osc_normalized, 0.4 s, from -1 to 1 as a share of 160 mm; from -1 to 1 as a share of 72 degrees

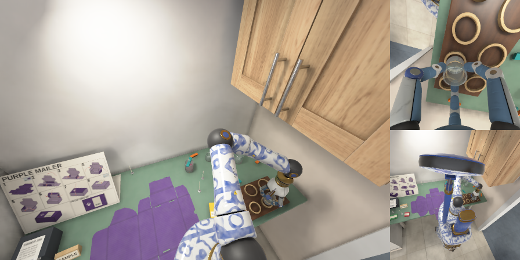R 271 -335 857, 0 1 -100, 99 -11 0, 40, tips 0 -28 146, 24 14 146, -25 14 146. Base. Head -14 40. Camera 23 131 1607, 75 -18 -64, -24 -97 0

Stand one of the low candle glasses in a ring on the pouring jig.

[0.001, 0.001, -0.100, 0.000, 0.000, 0.000, 0.64, 0.000, 0.000, 0.000, 0.000, 0.000, 0.000, 0.000, 0.000, 0.000, 0.000, 0.000, 0.000, 0.000, 0.000]
